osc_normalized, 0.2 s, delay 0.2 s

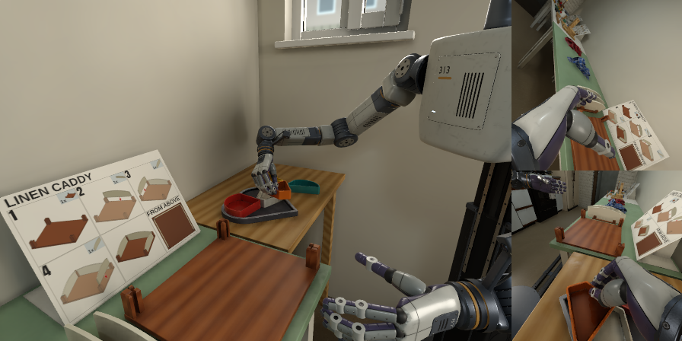R 491 -318 91, -31 35 -88, 68 73 5, 0, tips 16 41 124, 20 55 126, 4 52 125, -12 48 121, -28 50 109. L 516 272 198, 67 -74 1, -74 -67 8, 96, tips 15 12 123, 21 -106 124, 4 -106 125, -13 -107 122, -28 -104 102. Base. Camera 700 582 494, -15 -93 -33, -99 16 -2

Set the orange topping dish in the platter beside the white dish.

[-0.001, 0.007, -0.014, 0.000, -0.001, 0.004, 1.00, 0.000, 0.000, 0.000, 0.000, 0.000, 0.000, 0.000, 0.000, 0.000, 0.000, 0.000, 0.000, 0.000, 0.000, 0.000, 0.000, 0.000, 0.000, 0.000, 0.000, 0.000, -1.00, 0.000, 0.000, 0.000, 0.000, 0.000, 0.000, 0.000, 0.000, 0.000, 0.000, 0.000, 0.000, 0.000, 0.000, 0.000, 0.000, 0.000, 0.000]
